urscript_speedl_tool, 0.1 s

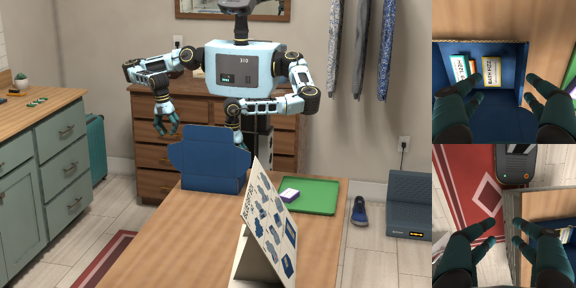R -215 823 2301, 14 99 -4, 94 -14 -32, 26, tips 18 -21 131, 19 21 131, -19 21 131, -19 -22 131. L 53 869 2074, -1 100 -1, 96 0 -26, 71, tips 19 43 131, 19 -44 131, -19 -44 131, -19 43 131. Base. Camera 1842, 0 36 93, 100 1 0

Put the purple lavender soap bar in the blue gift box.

speedl(in_tool([0.000, 0.000, 0.000, 0.00, 0.00, 0.00]), a=5) # right
rq_move(194) # right
set_thumb([0.000, 0.000, 0.000]) # right
set_index([0.000, 0.000, 0.000]) # right
set_middle([0.000, 0.000, 0.000]) # right
set_ring([0.000, 0.000, 0.000]) # right
speedl(in_tool([-0.003, 0.349, -0.002, 0.00, -0.03, 0.05]), a=5) # left
rq_move(93) # left
set_thumb([0.000, 0.000, 0.000]) # left
set_index([0.000, 0.000, 0.000]) # left
set_middle([0.000, 0.000, 0.000]) # left
set_ring([0.000, 0.000, 0.000]) # left
set_base([0.000, 0.000, 0.00])
